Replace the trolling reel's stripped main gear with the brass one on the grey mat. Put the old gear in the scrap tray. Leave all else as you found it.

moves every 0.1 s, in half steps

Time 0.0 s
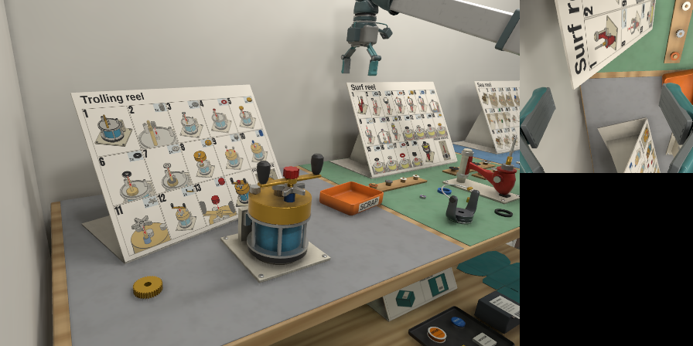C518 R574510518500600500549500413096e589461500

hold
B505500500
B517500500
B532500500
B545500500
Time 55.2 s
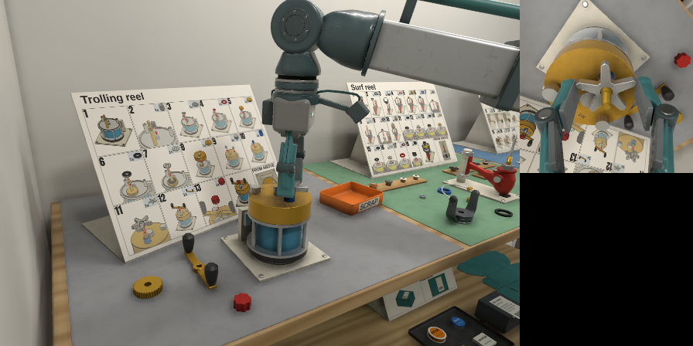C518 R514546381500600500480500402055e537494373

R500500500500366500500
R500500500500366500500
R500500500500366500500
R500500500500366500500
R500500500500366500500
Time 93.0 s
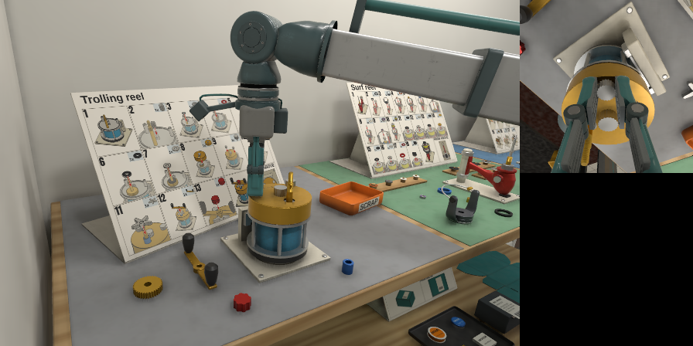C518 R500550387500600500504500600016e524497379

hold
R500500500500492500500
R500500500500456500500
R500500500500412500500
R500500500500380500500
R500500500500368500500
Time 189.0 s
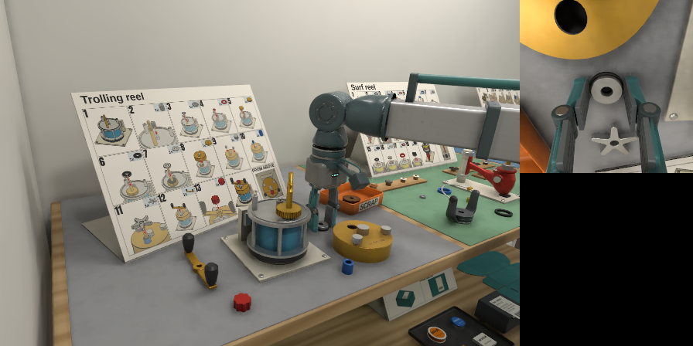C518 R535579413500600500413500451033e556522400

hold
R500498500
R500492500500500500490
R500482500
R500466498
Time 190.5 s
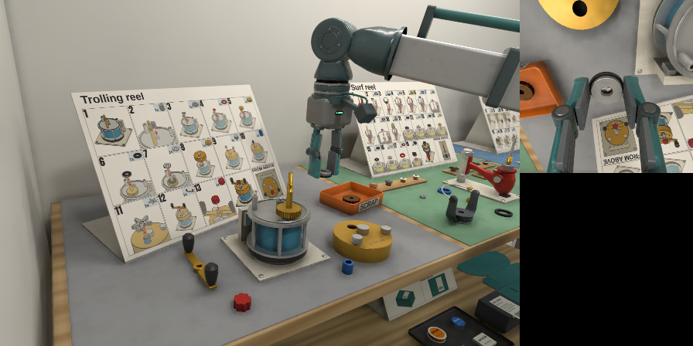C518 R532547408500600500413500451032e554497398

R446432416
R438434403
R434436399
R438450403
R443468412
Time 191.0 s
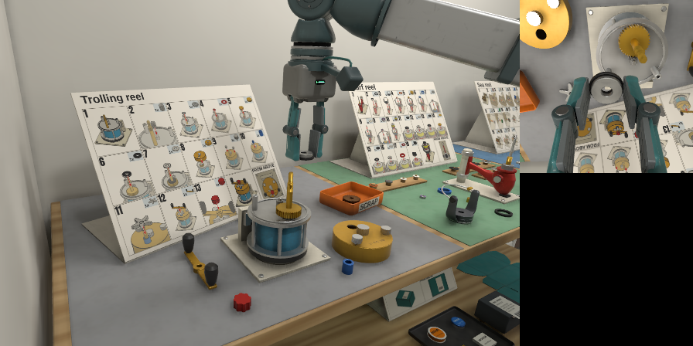C518 R519534388500600501413500451032e542484381

R458490435
R474504461
R488514483
R497518494
R498514498
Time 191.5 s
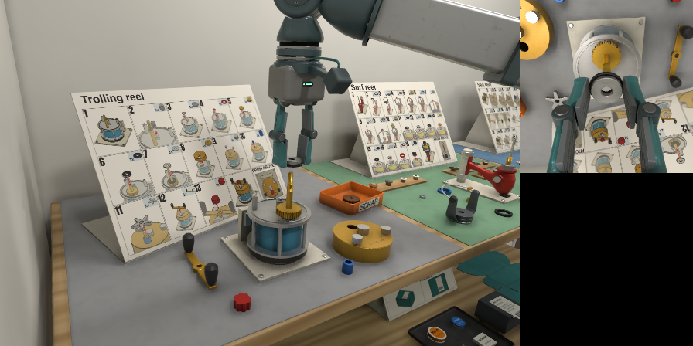C518 R514536381500600500413500451032e537484374

R500508500
hold
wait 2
R500502500
R500506500
R500512500
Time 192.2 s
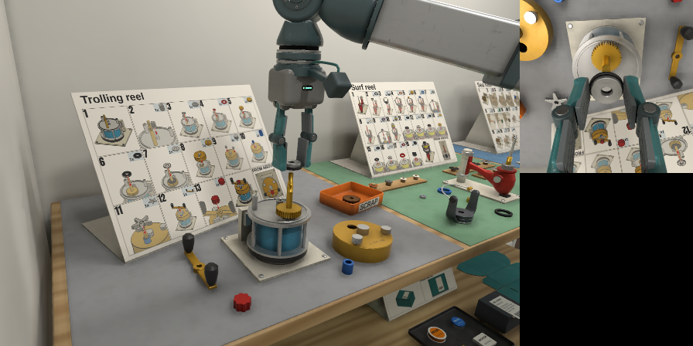C518 R514537381500600500413500451032e537486374

R500514500
R500514500
R500512500
R500512500
R500512500
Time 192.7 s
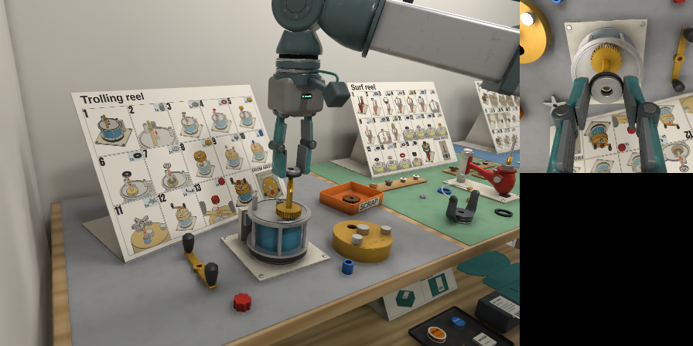C518 R514540381500600500413500451032e537488373

R500514500
R500514500
R500514500
R500514500
R500514500
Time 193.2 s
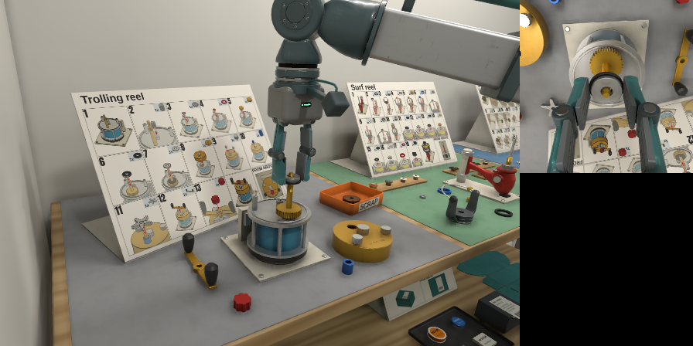C518 R514543381500600500413500451032e537491373

R500514500
R500512500
R500512500
R500512500
R500514500
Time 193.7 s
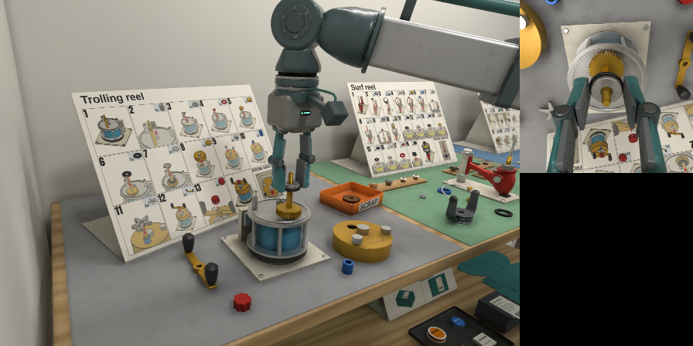C518 R514545381500600500413500451032e537493373

R500514500
R500514500
R500514500
R500514500
R500514500
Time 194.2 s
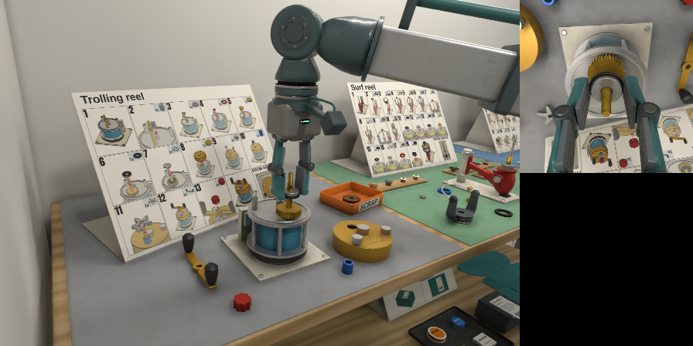C518 R514549381500600500413500451032e537496373

R500512500
R500512500
R500512500
R500514500
R500514500
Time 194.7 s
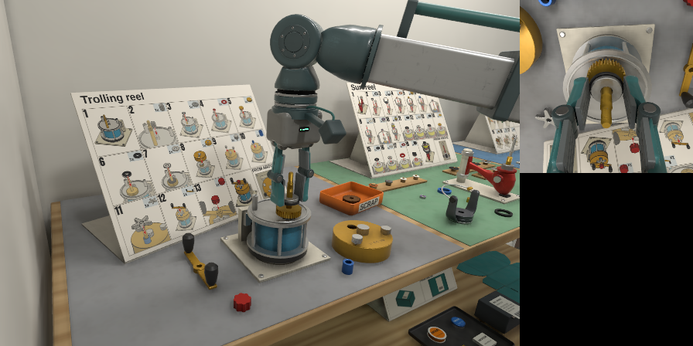C518 R514551381500600500413500451032e537499373

R500514500
R500512500
R500510500
hold
R500504500500498500510
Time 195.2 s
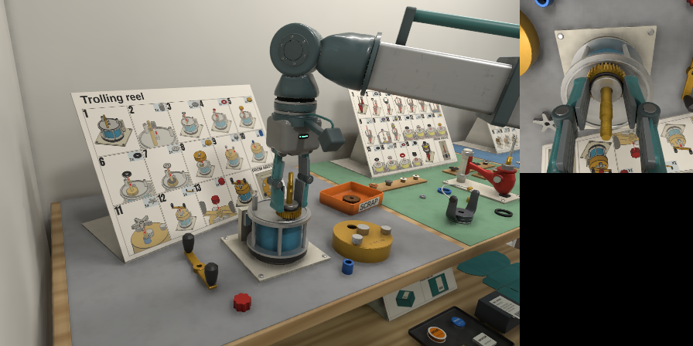C518 R514554381500600500413500451032e537501373

R500502500500498500507
hold
hold
hold
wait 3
R500494500
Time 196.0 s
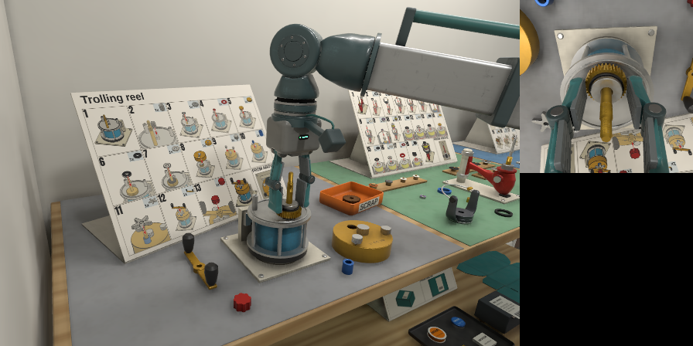C518 R514554381500600500413500451040e538501373

R500484500
R500468500
R500452500498500500490
R500430500
R502414500
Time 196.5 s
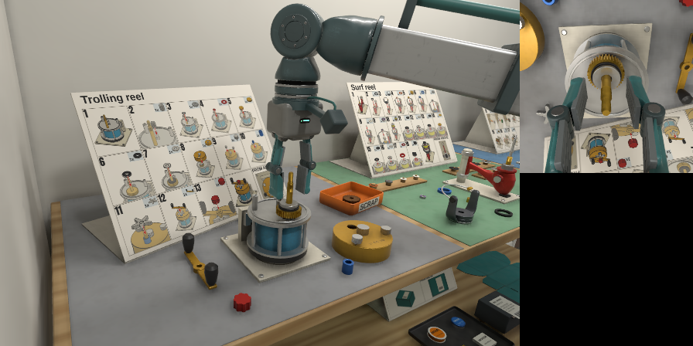C518 R514546381500600499413500451035e537494374

R510416503
R521432506
R547462513
R570492519
R590526525
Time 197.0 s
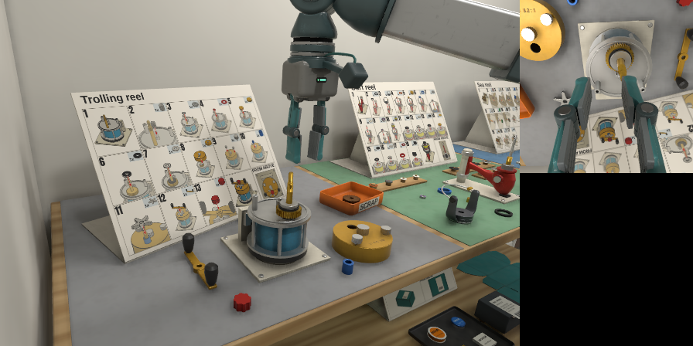C518 R521534383500600499413500451030e544483375

R598552526
R598570528
R596578526
R592584526
R586586523
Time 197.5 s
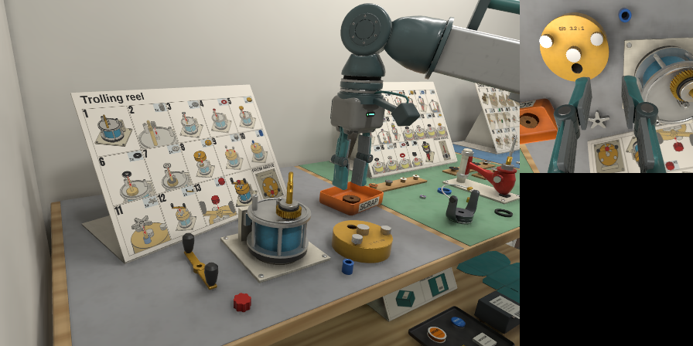C518 R542548389500600499413499451030e564496379

R568578519
R549566513
R527546509
R512532503
hold
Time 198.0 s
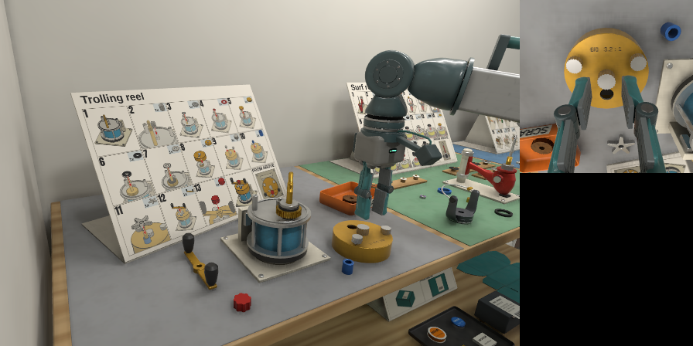C518 R552561391500600499413500451030e574508381

R500506500
hold
hold
R495500508502500500500
R491502513
R490512515
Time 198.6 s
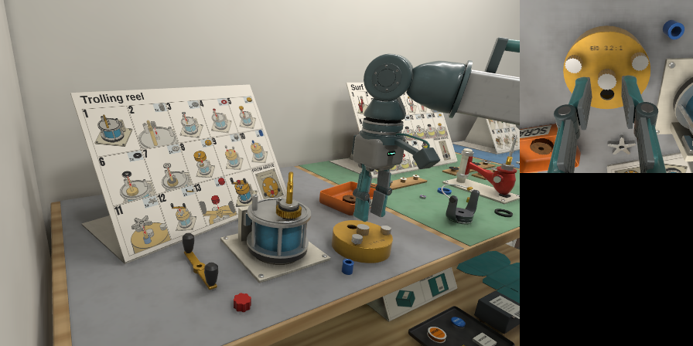C518 R551562392500600500413500451030e573508381

R493524513
R495534508
R498534504
R500530500
R500524500
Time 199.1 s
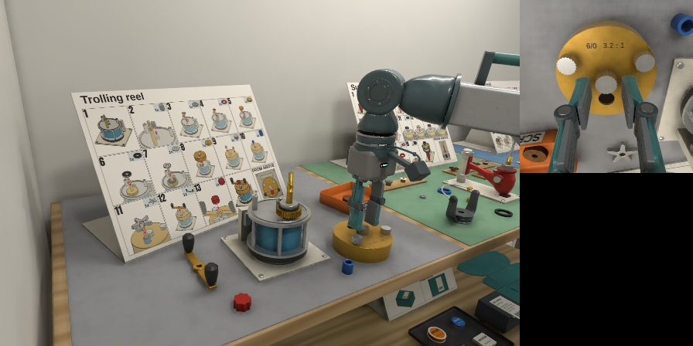C518 R550568394500600500413500451030e572514383

R500518500
R500512500
hold
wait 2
R500500500500500500482
hold
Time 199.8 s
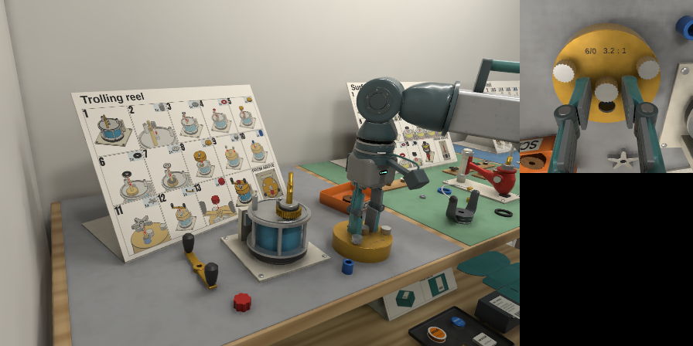C518 R550571394500600500413500451030e573516383

hold
hold
hold
hold
hold
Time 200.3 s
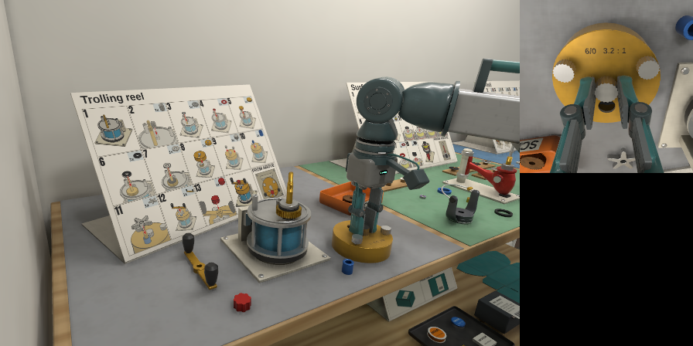C518 R550571394500600500413500451021e573516383

hold
hold
R500492500
R500484500
R500466500
R500452500
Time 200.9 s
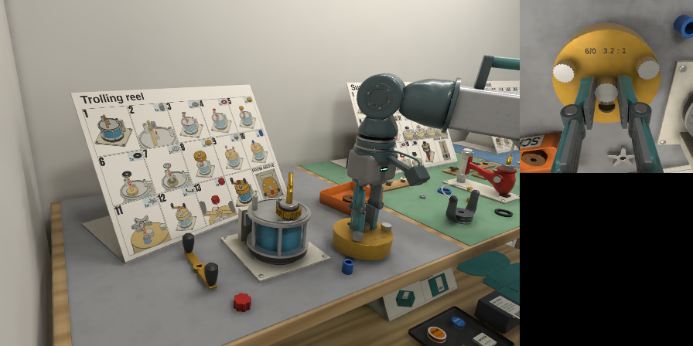C518 R550569394500600500413500451021e573514383

R500438500
R500434500500498500500
R494430499500488500500
R486430497500470500500
R472430495500440500500
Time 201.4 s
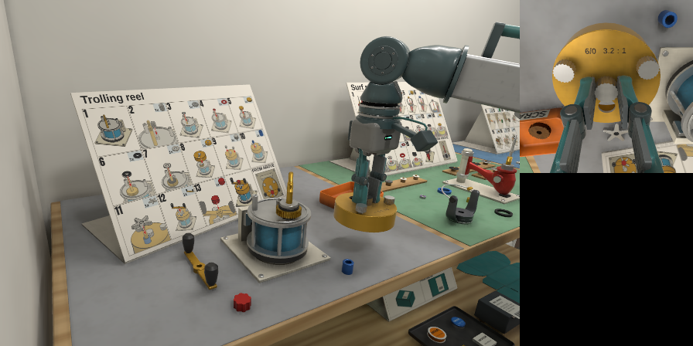C518 R549555394500600500417500445021e572502383

R461430492500412500500
R453430491500390500500
R447430491500378500500
R445430490500372500500
R443430488500370500500
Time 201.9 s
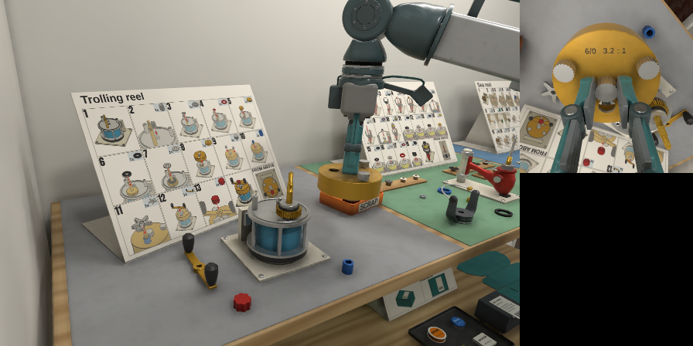C518 R539539392500600500481500402021e562489382

R443430488500370500500
R443432490500370500500
R443444490500370500500
R443458490500370500500
R443476488500370500500
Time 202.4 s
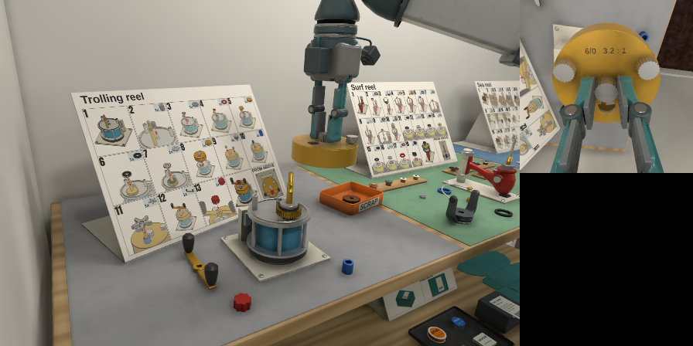C518 R527526390500600500571500429021e549477381

R445488490500370500500
R445496490500370500500
R445498488500372500500
R449498489500382500500
R457500492500398502500
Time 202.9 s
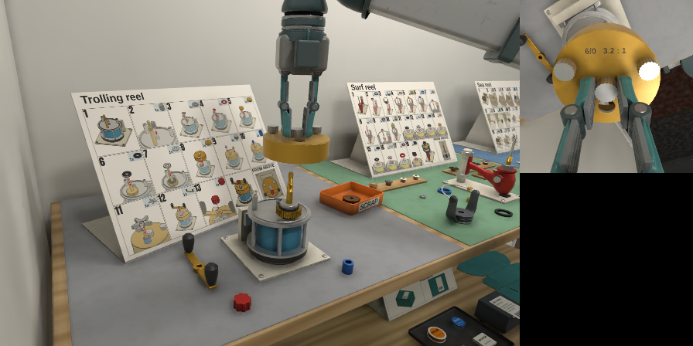C518 R515525388501600500599499517021e537475379

R470504495500428502500
R482510496500458502500
R492514499500480500500
R496516500
R500512500
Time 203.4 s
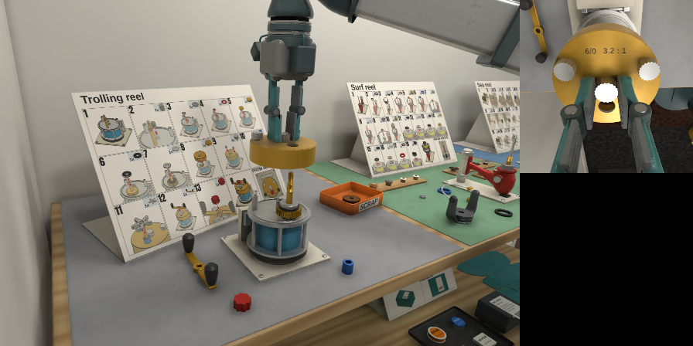C518 R511527387500600500587500549021e533477379

hold
hold
hold
R500506500500498500500
R500516500500494500500
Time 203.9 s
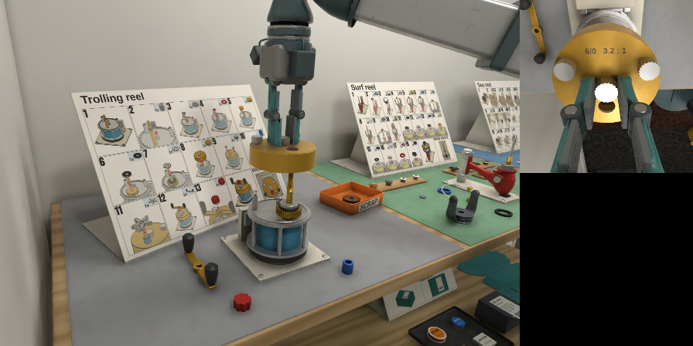C518 R511529387500600500587500550021e533478379

R500528500
R500536500
R500540500
R500544500
R500546500
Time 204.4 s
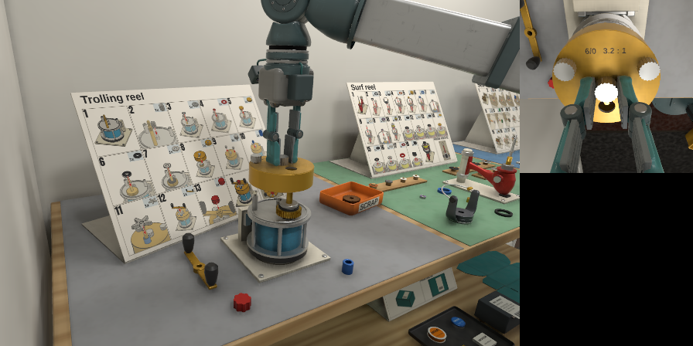C518 R511538387500600500586500552021e533485379

R500546500
R500542500
R500538500
R500528500
R500520500
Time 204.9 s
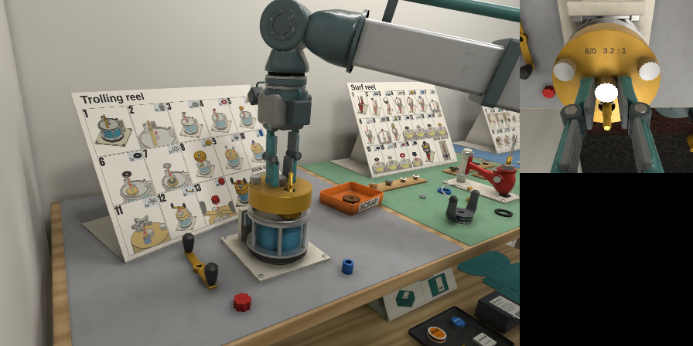C518 R511546387500600500586500552021e534493379

hold
hold
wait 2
R500500500
R500504498
R502508498
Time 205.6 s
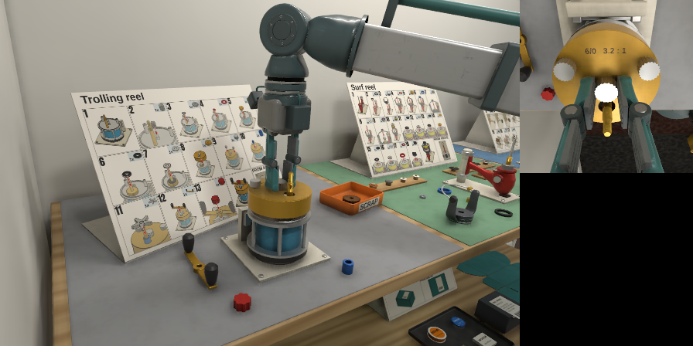C518 R511548387500600500586500552021e534495379

R502512498
R500512500
R500510500
R500508500
hold
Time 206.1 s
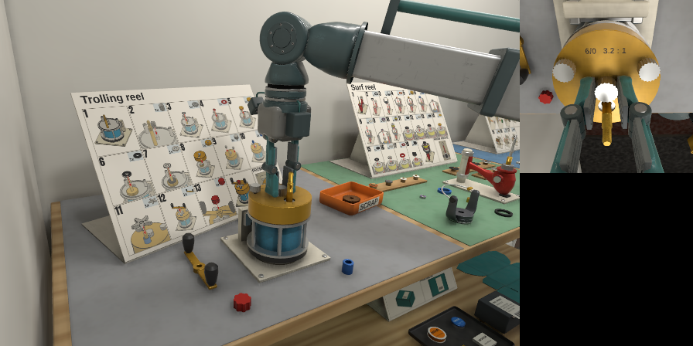C518 R511550387500600500586500552021e534497379

R500504500500500500510
R500502500500500500509
hold
hold
hold
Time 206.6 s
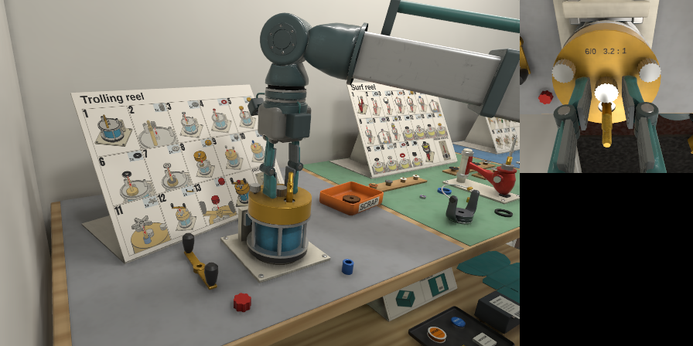C518 R511550387500600500586500552030e534497379

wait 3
R500494500
R500484500
R500468500
R500456500500500500496
R496456500500498500500
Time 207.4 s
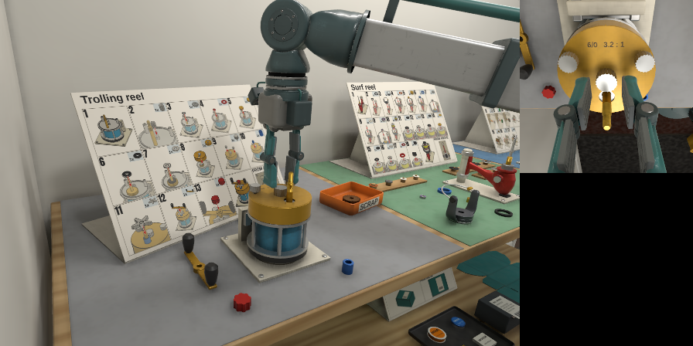C518 R511545387500600500586500552030e534493379

R490466499500496500500
R476480502500488500500
R460490502500480500500
R451498503500470500500
R452502501500464500500
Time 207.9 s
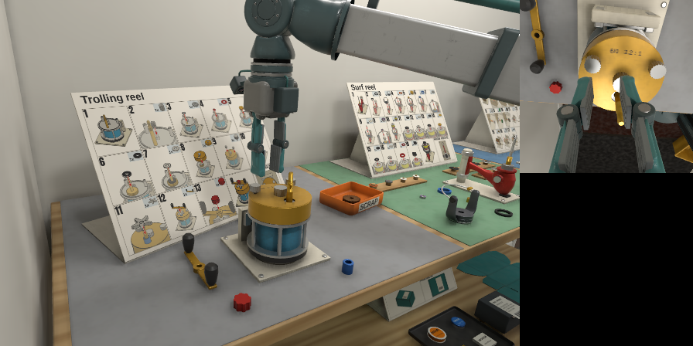C518 R504541387500600500578500563026e528489379

R466510502500460500500
R480518502500460500500
R492528501500464500500
R496532500500472500500
R500530500500482500500
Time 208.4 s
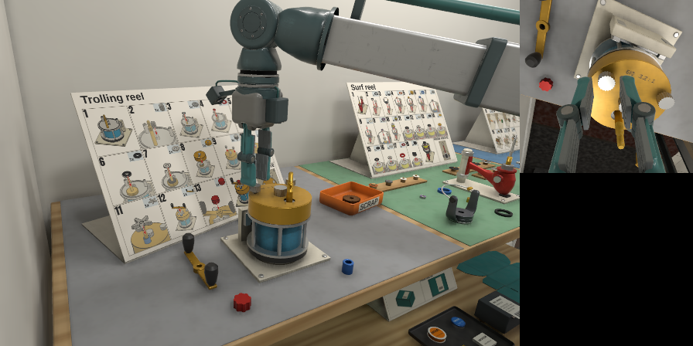C518 R500546387500600500559500581026e523493379

R500526500
R500518500
R500512500
hold
R500504500
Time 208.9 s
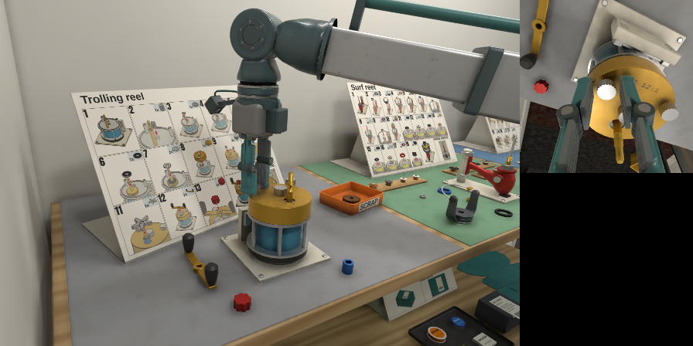C518 R500549387500600500557500582026e523496379

hold
hold
hold
R500500500500500500483
hold
hold
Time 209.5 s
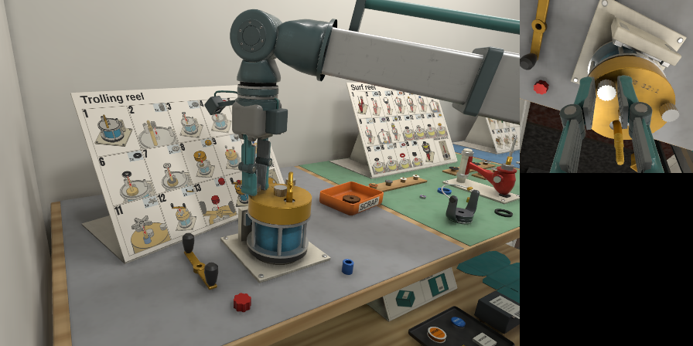C518 R500549387500600500557500582018e523496379

hold
hold
hold
R500500500500506502500
R500500500500544502500
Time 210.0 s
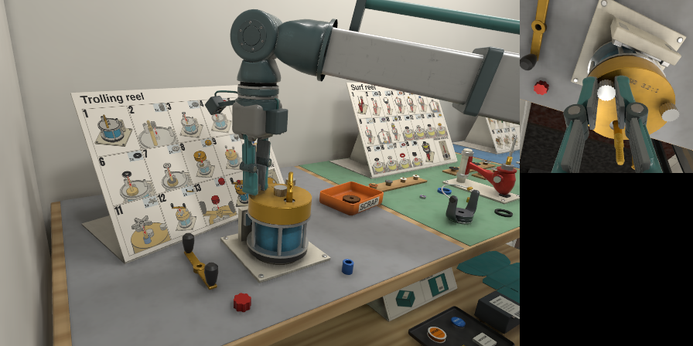C518 R500549387500600500559500581016e523496379

R500500500500588500500
R500500500500620500500
R500500500500630500500
R500500500500634500500
R500500500500634500500
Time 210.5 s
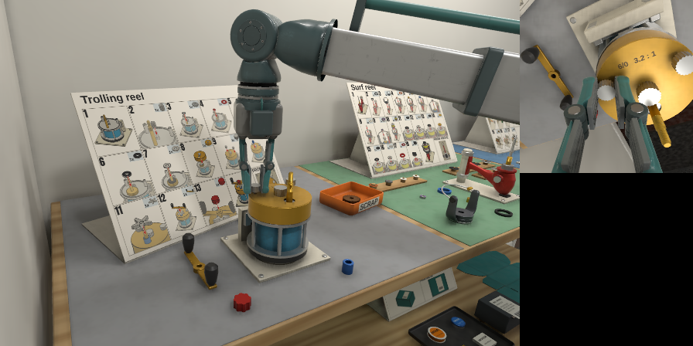C518 R500549387500600500600500505016e523496379

R500500500500636500500
R500502500500636500500
R500502500500636500500
R500502500500634500500
R500502500500634500500
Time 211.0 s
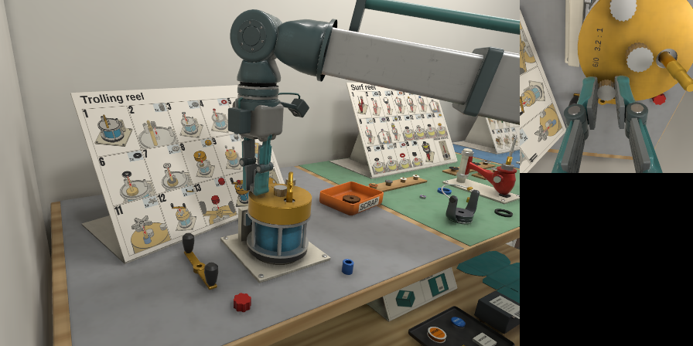C518 R500549387500600500557500418016e523497379

R500502500500636500500
R500502500500636500500
R500500500500636500500
R500502500500634500500
R500502500500634500500
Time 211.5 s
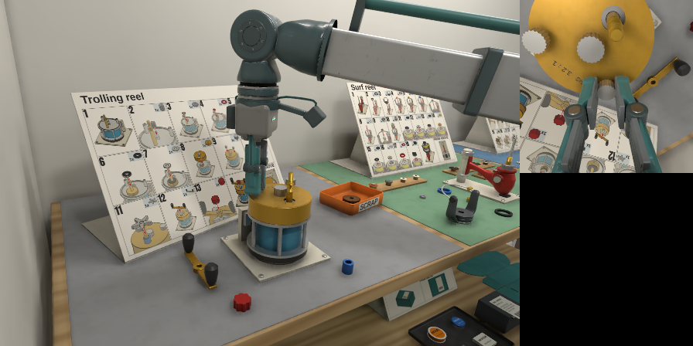C518 R500550387500600500461500408016e523497380

R500502500500634500500
R500500500500636500500
R500502500500636500500
R500502500500636500500
R500502500500636500500
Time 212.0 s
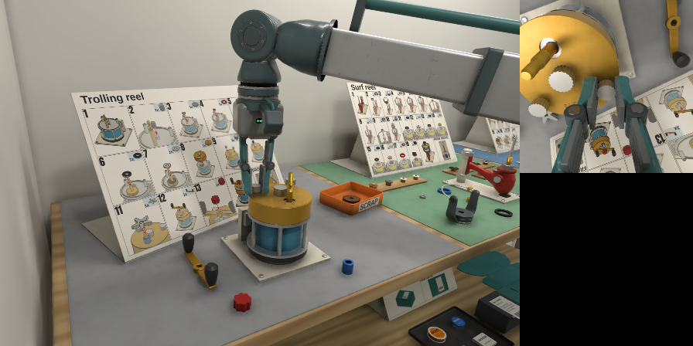C518 R500550387500600500401500485016e524497380

R500500500500634500500
R500502500500634500500
R500502500500634500500
R500502500500636500500
R500500500500636500500
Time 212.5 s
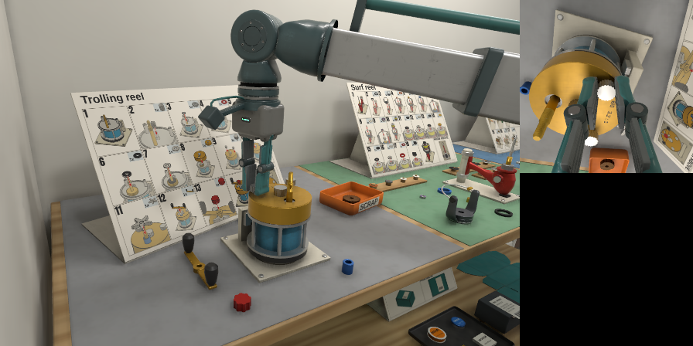C518 R500550387500600500434500575016e524497380

R500502500500636500500
R500502500500628500500
R500502500500596500500
R500500500500558500510
hold
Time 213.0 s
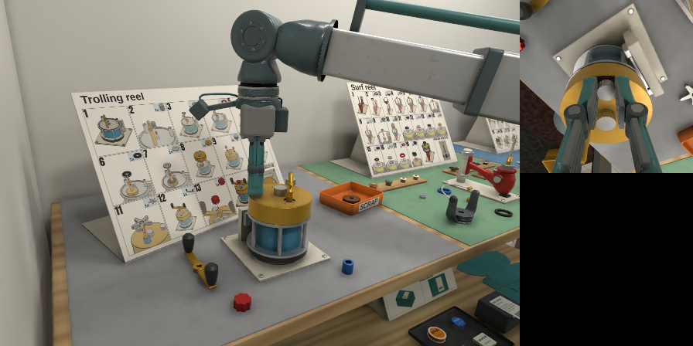C518 R500550387500600500500500600016e524497379

hold
hold
R500500500500494500500
R500500500500456500500
R500500500500412500500
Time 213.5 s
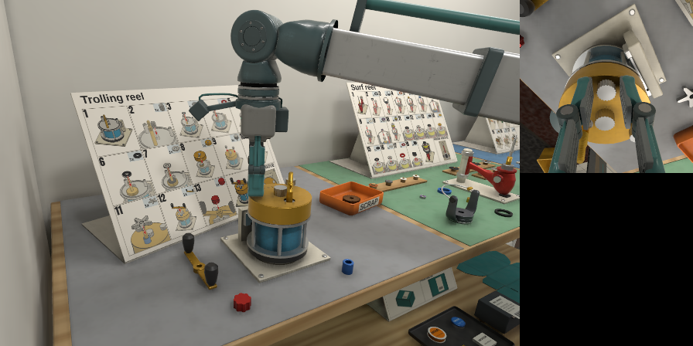C518 R500550387500600500490500599026e524497379

R500500500500380500500
R500500500500368500500
R500500500500364500500
R500500500500364500500
R500500500500364500500
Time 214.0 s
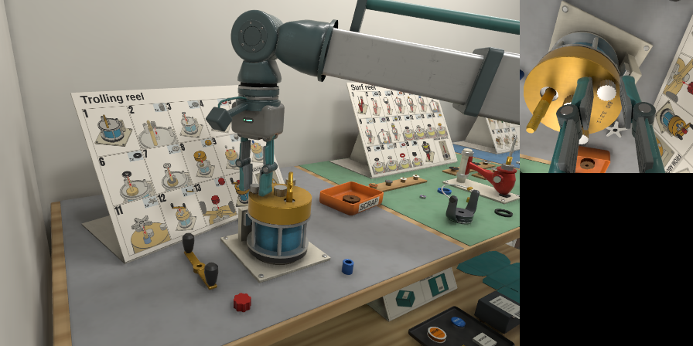C518 R500550387500600500412500547026e524497379

R500500500500364500500
R500500500500364500500
R500500500500364500500
R500500500500364500500
R500500500500364500500
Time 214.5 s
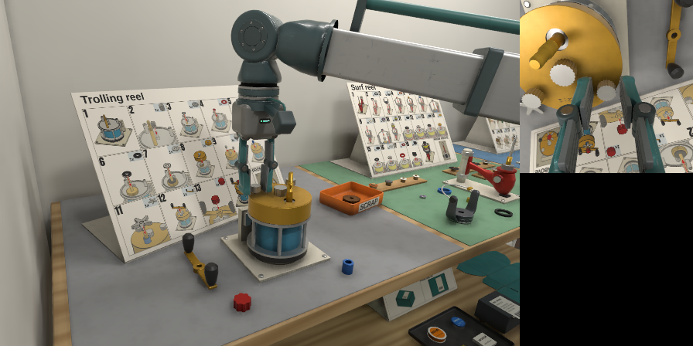C518 R500550387500600500414500449026e524497380

R500500500500364498500
R500500500500364498500
R500500500500364500500
R500500500500364500500
R500500500500364500500
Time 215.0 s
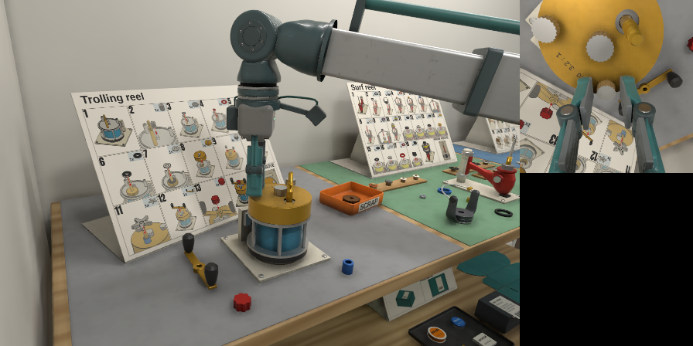C518 R500550387500600500498500400026e523497380

R500500500500364500500
R500500500500364500500
R500500500500364500500
R500500500500364500500
R500500500500364500500
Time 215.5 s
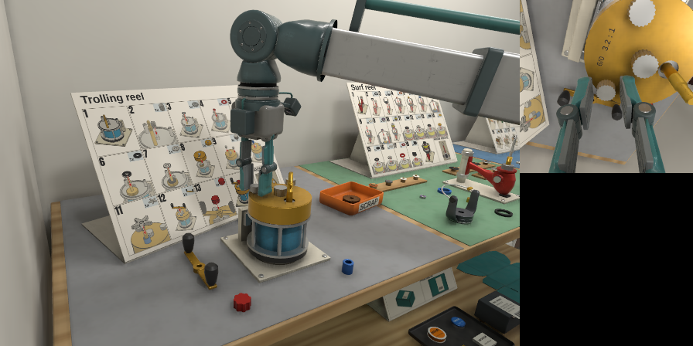C518 R500550387500600500584500446026e523497379

R500500500500364500500
R500500500500364500500
R500500500500364500500
R500500500500364500500
R500500500500364500500
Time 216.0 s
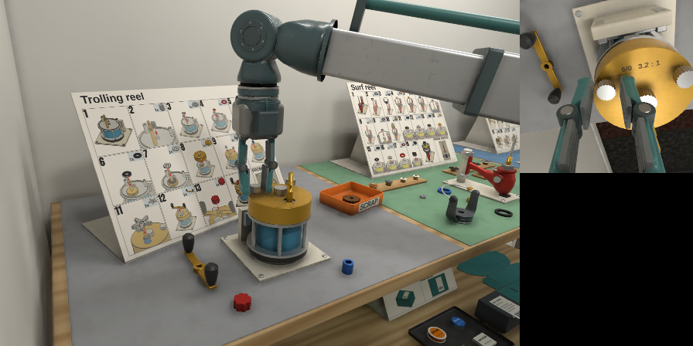C518 R500550387500600500590500544026e524497379

R500500500500372500500
R500500500500410500500
R500500500500452500500
hold
hold
